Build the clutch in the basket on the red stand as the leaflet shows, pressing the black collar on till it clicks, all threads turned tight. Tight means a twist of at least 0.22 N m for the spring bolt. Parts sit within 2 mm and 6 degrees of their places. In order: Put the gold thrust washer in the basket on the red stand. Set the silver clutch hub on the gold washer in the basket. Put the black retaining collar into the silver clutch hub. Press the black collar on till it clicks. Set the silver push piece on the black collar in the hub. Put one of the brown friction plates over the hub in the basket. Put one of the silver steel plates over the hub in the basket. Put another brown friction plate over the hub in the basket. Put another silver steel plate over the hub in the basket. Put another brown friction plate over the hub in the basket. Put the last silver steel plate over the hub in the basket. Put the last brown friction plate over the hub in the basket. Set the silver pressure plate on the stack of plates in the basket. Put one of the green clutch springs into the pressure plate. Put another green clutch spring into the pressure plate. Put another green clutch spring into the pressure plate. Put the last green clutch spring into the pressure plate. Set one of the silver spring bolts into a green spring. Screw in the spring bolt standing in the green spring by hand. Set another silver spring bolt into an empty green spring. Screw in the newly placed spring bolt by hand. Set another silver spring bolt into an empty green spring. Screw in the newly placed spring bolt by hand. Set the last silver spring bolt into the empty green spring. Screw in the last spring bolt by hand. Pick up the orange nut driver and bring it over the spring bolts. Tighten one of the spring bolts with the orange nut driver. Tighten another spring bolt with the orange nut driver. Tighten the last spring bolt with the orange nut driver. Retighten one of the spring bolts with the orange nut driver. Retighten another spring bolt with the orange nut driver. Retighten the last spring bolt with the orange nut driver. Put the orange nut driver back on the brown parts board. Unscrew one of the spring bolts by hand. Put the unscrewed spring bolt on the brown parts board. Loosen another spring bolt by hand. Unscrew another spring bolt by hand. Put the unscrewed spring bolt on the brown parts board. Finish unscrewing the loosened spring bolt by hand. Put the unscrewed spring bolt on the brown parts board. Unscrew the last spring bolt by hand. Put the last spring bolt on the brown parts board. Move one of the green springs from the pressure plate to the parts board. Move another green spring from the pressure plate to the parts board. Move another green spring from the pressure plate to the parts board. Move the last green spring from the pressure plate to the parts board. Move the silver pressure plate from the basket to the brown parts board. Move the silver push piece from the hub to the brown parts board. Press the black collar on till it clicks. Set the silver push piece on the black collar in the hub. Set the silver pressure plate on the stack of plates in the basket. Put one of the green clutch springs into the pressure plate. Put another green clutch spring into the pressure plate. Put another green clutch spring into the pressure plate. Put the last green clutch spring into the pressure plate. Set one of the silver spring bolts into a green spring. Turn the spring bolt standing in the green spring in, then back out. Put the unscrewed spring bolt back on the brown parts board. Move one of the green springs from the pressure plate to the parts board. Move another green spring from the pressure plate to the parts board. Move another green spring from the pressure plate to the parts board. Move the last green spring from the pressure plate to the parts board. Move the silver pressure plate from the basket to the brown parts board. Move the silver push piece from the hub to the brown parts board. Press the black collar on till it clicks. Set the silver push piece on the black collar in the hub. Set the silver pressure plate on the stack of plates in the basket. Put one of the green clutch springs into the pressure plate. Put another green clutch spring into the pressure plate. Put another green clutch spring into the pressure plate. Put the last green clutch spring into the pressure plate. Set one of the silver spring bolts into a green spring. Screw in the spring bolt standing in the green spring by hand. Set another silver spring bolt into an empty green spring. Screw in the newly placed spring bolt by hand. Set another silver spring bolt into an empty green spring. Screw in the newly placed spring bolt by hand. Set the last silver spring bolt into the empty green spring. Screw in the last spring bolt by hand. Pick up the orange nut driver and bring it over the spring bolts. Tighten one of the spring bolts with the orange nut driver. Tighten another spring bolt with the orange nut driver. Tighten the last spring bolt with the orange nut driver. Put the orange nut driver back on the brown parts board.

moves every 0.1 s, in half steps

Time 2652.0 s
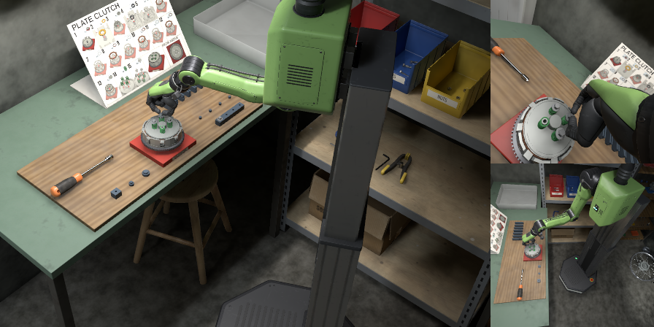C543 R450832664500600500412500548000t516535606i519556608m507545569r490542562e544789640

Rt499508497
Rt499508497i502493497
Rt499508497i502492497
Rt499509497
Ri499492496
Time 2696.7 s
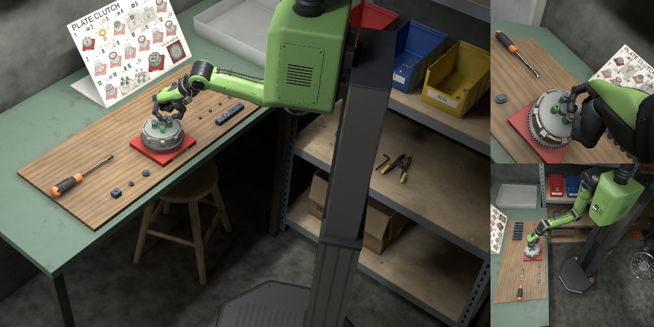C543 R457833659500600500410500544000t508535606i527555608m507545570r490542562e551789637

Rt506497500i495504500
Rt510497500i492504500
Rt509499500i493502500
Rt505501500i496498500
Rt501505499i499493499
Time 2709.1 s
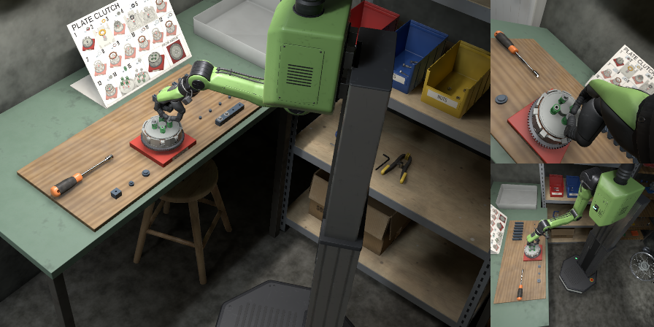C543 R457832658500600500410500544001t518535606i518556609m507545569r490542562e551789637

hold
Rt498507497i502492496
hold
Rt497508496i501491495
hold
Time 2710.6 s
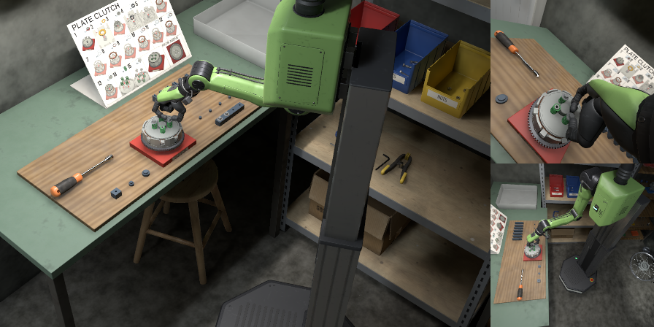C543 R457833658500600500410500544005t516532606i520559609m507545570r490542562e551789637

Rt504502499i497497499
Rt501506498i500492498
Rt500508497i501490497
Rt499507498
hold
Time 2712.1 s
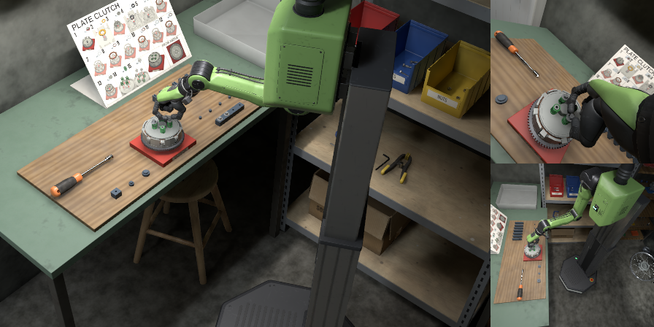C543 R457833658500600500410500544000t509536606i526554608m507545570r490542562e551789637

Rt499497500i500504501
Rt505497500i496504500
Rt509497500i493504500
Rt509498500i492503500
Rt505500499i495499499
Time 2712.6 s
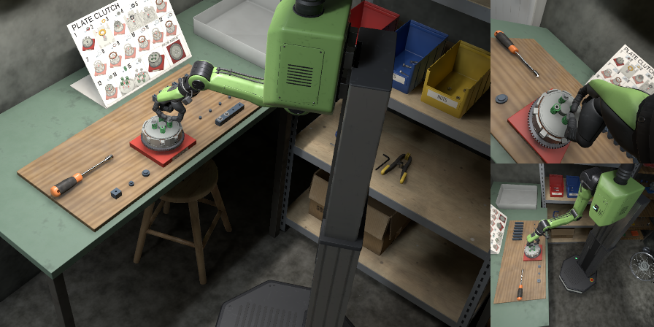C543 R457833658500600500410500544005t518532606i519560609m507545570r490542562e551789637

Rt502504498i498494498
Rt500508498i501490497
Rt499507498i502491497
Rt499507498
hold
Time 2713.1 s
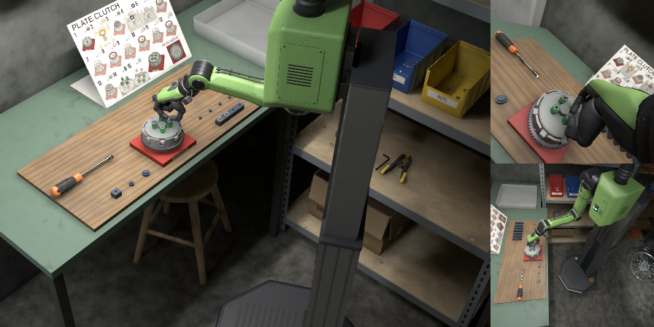C543 R457832658500600500410500544001t518535606i519556609m507545570r490542562e551789637

Rt498507497i501492496
Rt498507497
Rt498508497i502491496
Rt498508497
Rt498509496
Rt499509497i499491496
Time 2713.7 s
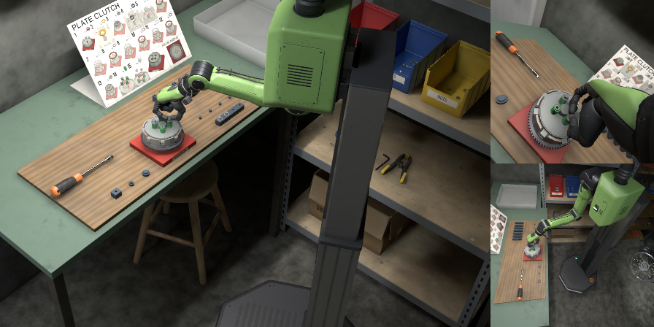C543 R457832658500600500410500544000t514536607i523554609m507545570r490542562e551789637

Rt500507498i499493497
Rt498504498i500496498
Rt496500499i502501499
Rt495499499i503503500
Rt498498499i502504500
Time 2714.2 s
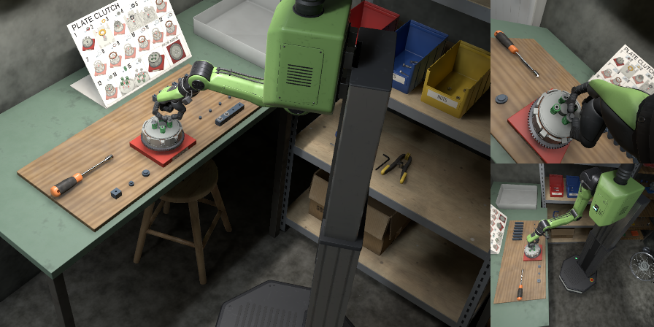C543 R457833658500600500410500544000t509536606i527555608m507545570r490542562e551789637

Rt502497500i498505500
Rt507497500i494504500
Rt508497500i493503500
Rt499500500i501500500
Rt500500501i500502500m500499503r500499502
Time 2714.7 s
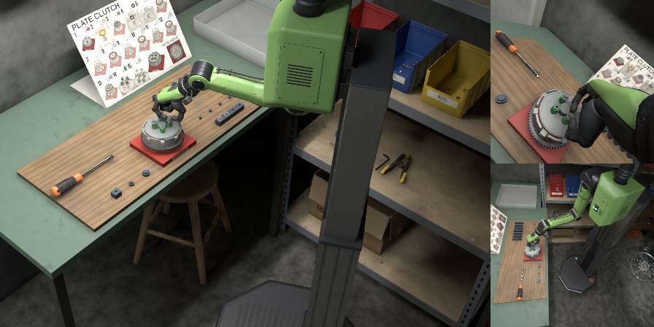C543 R457833658500600500410500544004t514533606i523559609m507545570r490542562e552789637

Rt502499500i497503499m499499505r500499504
Rt504500500i495502499r500499503
Ri497499500
Rt501501500
Ri499499500
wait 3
R500498498500502500500
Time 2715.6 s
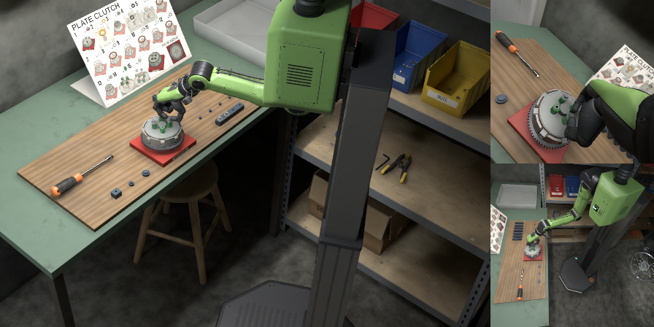C543 R457833658500600500410500544004t518533606i518561608m506544574r490540566e551789637

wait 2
R500500500500500500500
hold
Rt500503500i501496500
Rt500504500i501495500
Ri501495500
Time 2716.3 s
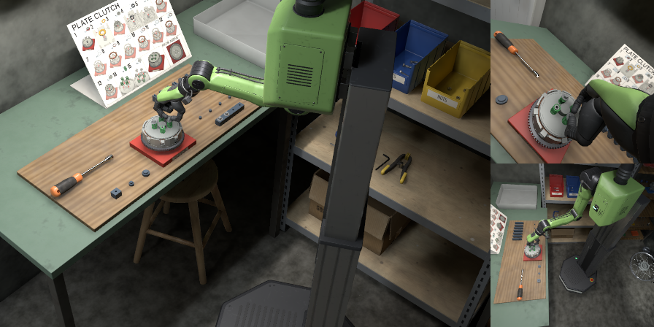C543 R457832658500600500410500544000t518535606i519557608m506544574r490540566e551789637

Rt500498500i500495500
Rt500500499i500498499
R500500500t500503498i500497497m500500497r500500498
Rr500500497
Rt501505498i501496498m500500497
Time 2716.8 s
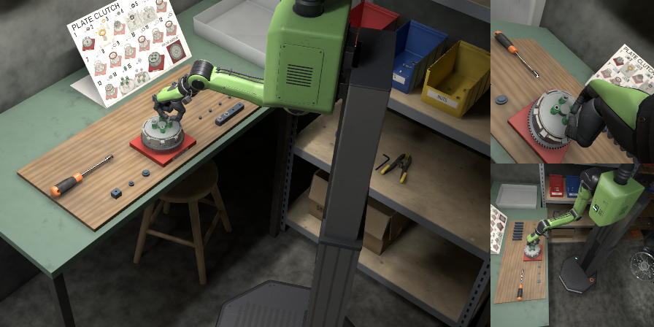C543 R457832658500600500410500544000t518535606i519557608m506544572r490540564e551789637

Rm500500497r500500497
Rm500500497r500500497
Rt500504498m500500497
Rm500500497r500501497
hold
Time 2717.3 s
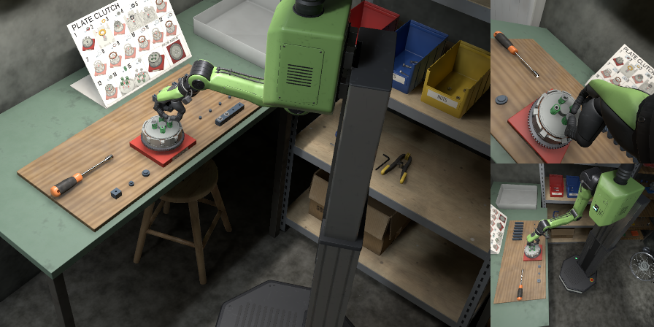C543 R457832658500600500410500544000t518535606i519556608m506544567r490541559e551789637

Rm500500497r500501498
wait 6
Rt500503498i500498498m500500501r500500501
Rt500498500i500504500m500500502r500500502
Rt500497500i500505500m500500503r500499503
Rt501497500m500500503
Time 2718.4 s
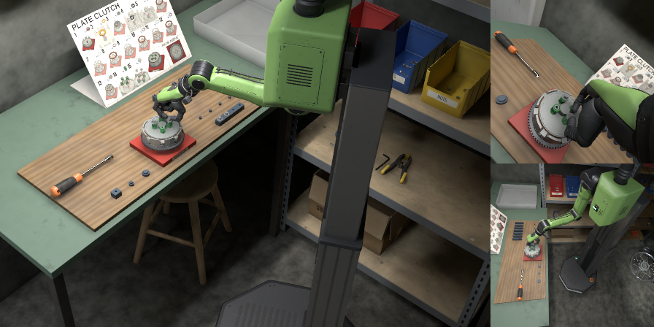C543 R457832658500600500410500544004t518533606i519560608m506544567r490541560e551789637

Rt502498500i499502500m500500503r500500502
Rr500500502
Rt502501500i500499500m500500502
Rt501503499i501496499
Rt500506498i501492498r500500501
Rt499509498i501490498m500500501
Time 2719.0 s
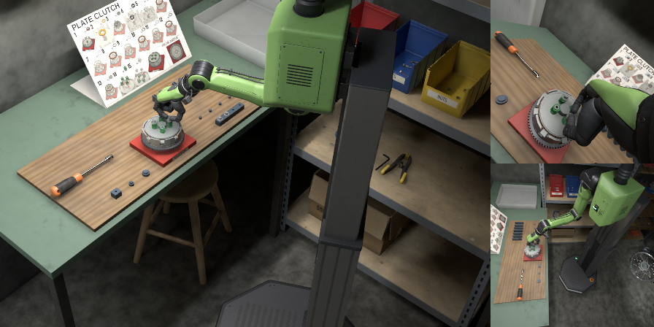C543 R457832658500600500410500544001t520535605i519557607m506544570r490541563e551789637

Rt498507498i501492498r500500501
Rt498507498
Rt498507497r500500501
Rt498507496i502493496m500500501
Rt497508496i502492496
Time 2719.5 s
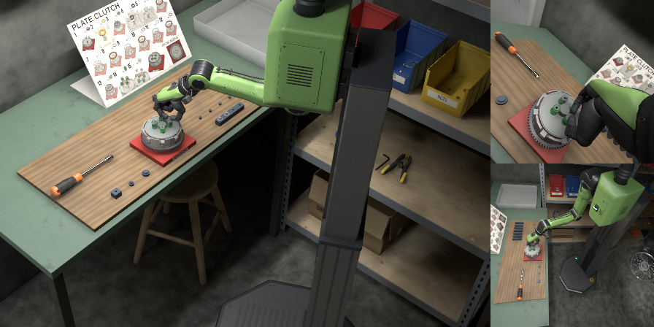C543 R457832658500600500410500544000t517535607i520556608m506543571r490541564e551789637

Rt497509496i502492496
Ri502492497
Rt499509497
hold
Rt496501499i502500499
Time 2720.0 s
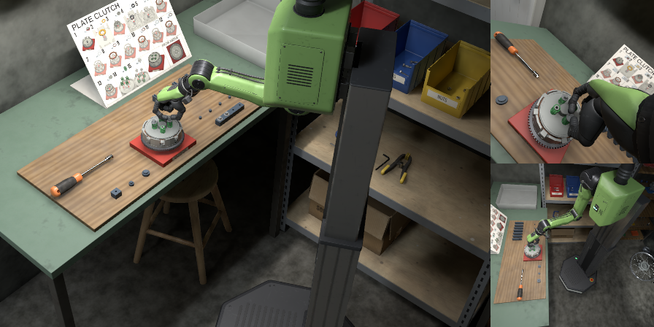C543 R457832658500600500410500544000t513537607i525554609m506543572r490541564e551789637

Rt495498499i504502499
Rt495498499i503503499
Rt500497500i501504500
Rt505497500i495505501
Rt510497500i491504501
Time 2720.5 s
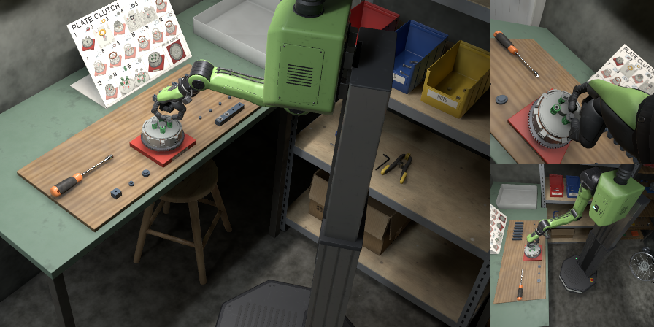C543 R457832658500600500410500544003t512534606i525560608m506543572r490541564e551789637

Rt510498500i492503500
Rt506500499i495498499
Rt502504499i499494498
Rt500508498i501490498
Rt498508498i501491497
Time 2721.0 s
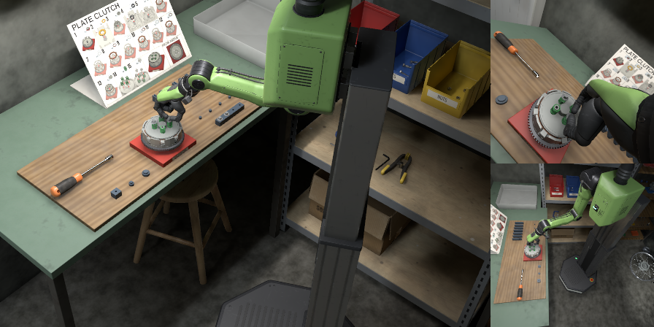C543 R457832658500600500410500544000t520535606i518557608m506543572r490541564e551789637

hold
hold
Rt498507497i502493497
Ri503492497
Rt497508497
Ri502492496
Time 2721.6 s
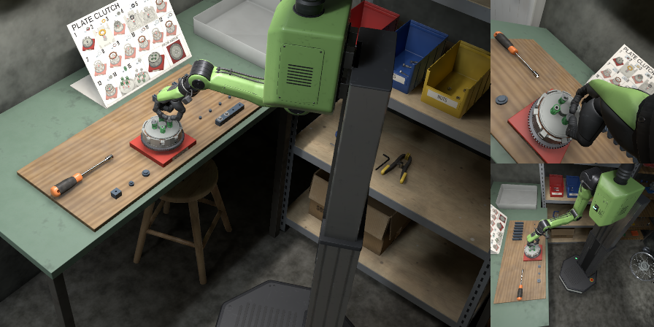C543 R457832658500600500410500544000t516536607i522556609m506543572r490541564e551789637

Rt498509497
Ri500492496
Rt496502499i502499499
Rt495499499i503501499
Rt494498499i503503500
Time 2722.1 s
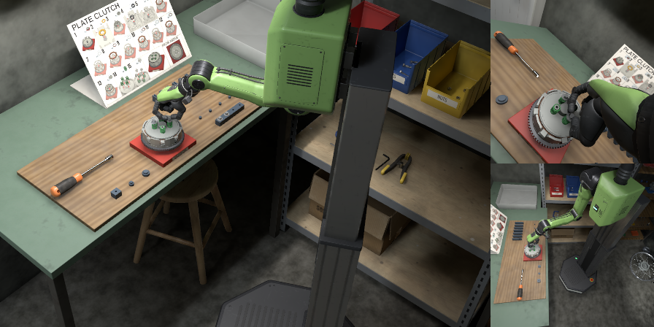C543 R457832658500600500410500544000t510537606i526555608m506543572r490541564e551789637

Rt498497499i502504500
Rt503497500i497505500
Rt509497500i492505500
Rt511497500i491503500
Rt508499500i494500500
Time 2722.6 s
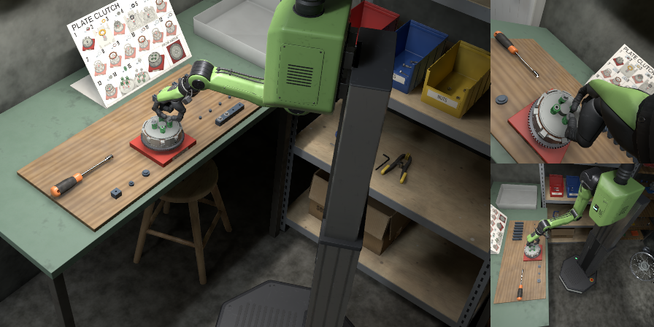C543 R457832658500600500410500544004t518533606i519561608m506543572r490541564e551789637

Rt503503499i498495499
Rt501507498i501491498
Rt500509498i502490498
Rt498507498i501493498
Ri501493497
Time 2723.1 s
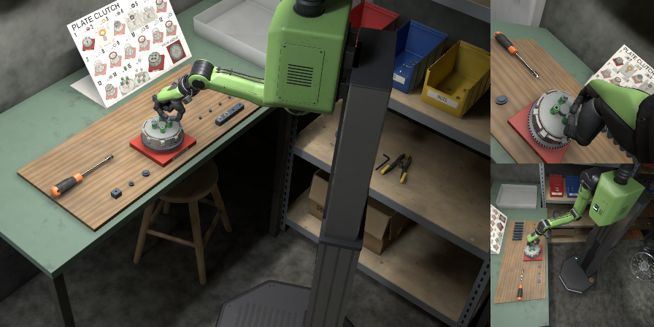C543 R457832658500600500410500544000t519535607i519557609m506543572r490541564e551789637

Rt497507497
Ri502492496
Rt497508496
Ri502492496
Rt498509496
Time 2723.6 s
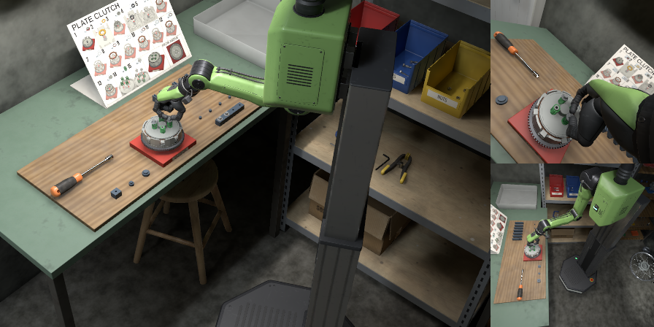C543 R457832658500600500410500544000t515536607i522556609m506543572r490541564e551789637

Rt498509496i501491496
hold
Rt497501499i503499499
Rt495498500i503503500
Rt496497500i503504500
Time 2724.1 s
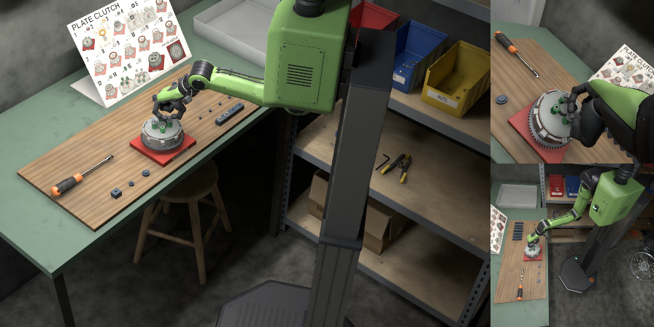C543 R457832658500600500410500544000t509537606i527555608m506543572r490541564e551789637

Rt501497500i500505500
Rt507497500i494505500
Rt511497500i491504500
Rt509498500i492501500
Rt505501499i496497499
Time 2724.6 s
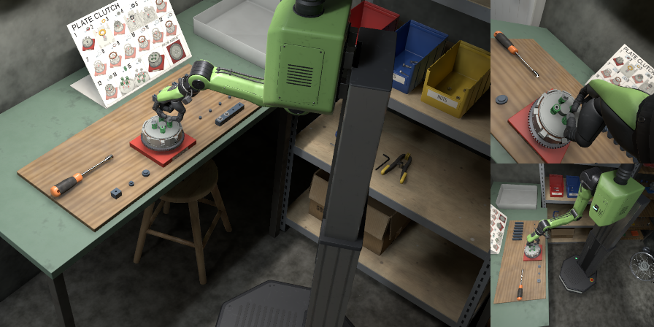C543 R457832658500600500410500544004t519533606i519561608m506543572r490541564e551789637

Rt502505498i500493498
Rt500509497i501490497
Rt498507498
Rt498507498
Ri502493497
Rt498507497
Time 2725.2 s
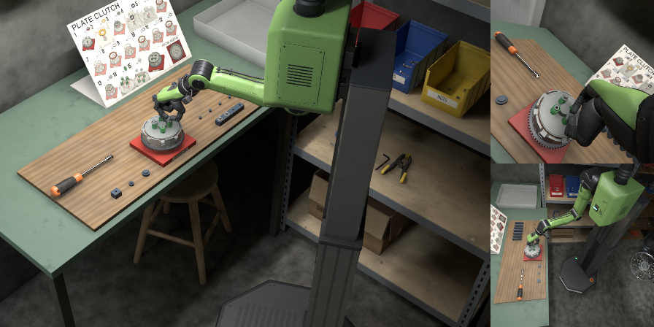C543 R457832658500600500410500544000t518536607i519557609m506543572r490541564e551789637

Ri503492496
Rt497508496
hold
Rt497509496i500492496
Rt499509497i500492496
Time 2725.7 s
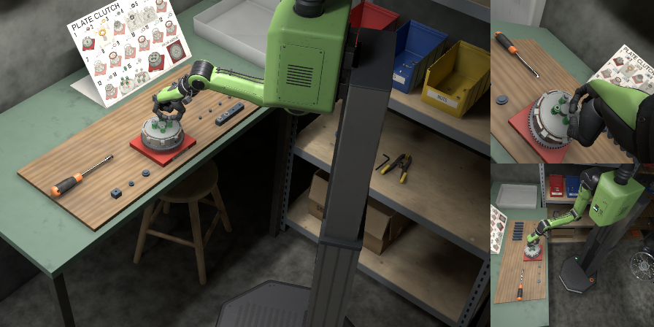C543 R457832658500600500410500544000t514537607i523555608m506543572r490541564e551789637

Rt496502500i503498500
Rt495499500i504501500
Rt494498499i503503500
Rt499497500i501505500
Rt504497500i496505500
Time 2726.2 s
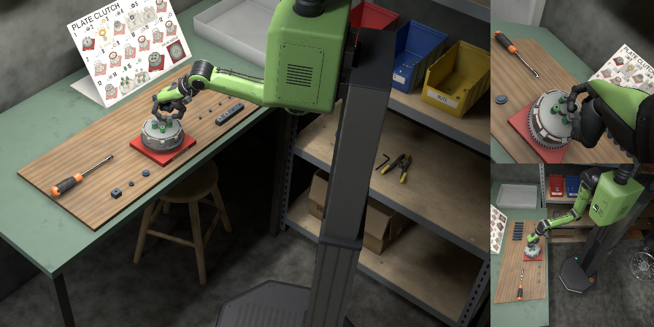C543 R457832658500600500410500544000t509535606i527558608m506543572r490541564e552789637

Rt510497500i492504500
Rt510497500i491503500
Rt507500499i495499499
Rt503503499i499495499
Rt500508498i501491498
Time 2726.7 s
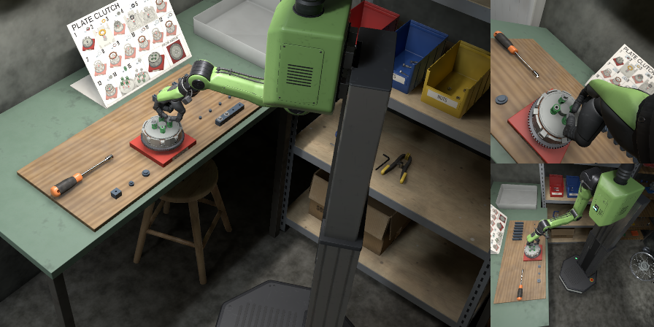C543 R457832658500600500410500544001t520535606i519558608m506543572r490541564e551789637

Rt500508498i501491498
Rt498507498
Ri501493496
Rt498507497i502492496
Rt498507496
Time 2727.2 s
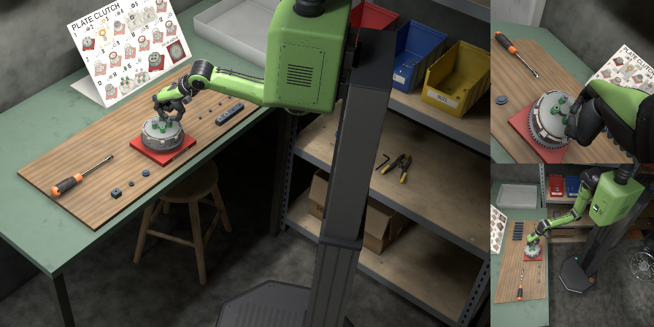C543 R457832658500600500410500544000t518535607i519557609m506543572r490541564e551789637

Rt497508496i503492496
Rt497509496
Ri502492496
Rt499509497
Ri499492497
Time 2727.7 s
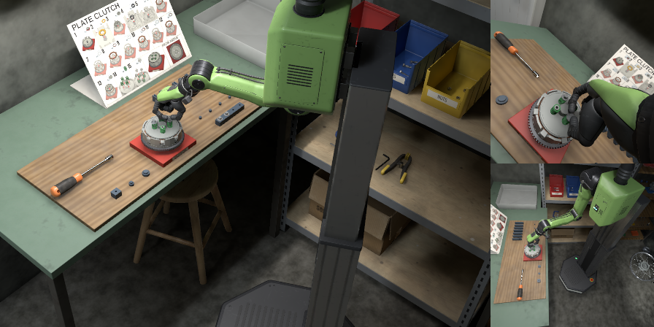C543 R457832658500600500410500544000t513537607i525554608m506543572r490541564e551789637

Rt495500500i502500500
Rt494498499i503503500
Rt497497499
Rt502496499i499505500
Rt508497500i494505500
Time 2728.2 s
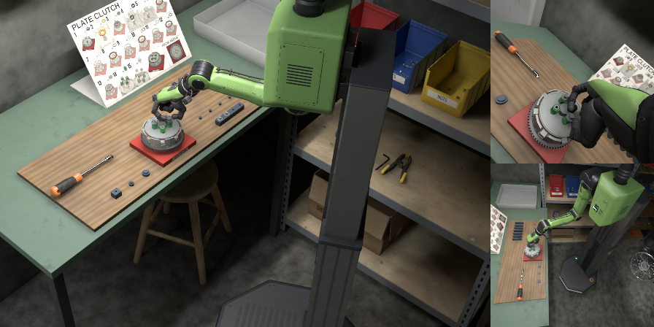C543 R457832658500600500410500544002t510534606i526558608m506543572r490541564e551789637

Rt510497500i490504500
Rt509499500i493501500
Rt504502499i497496499
Rt501506499i500492498
Rt500509498i502490497
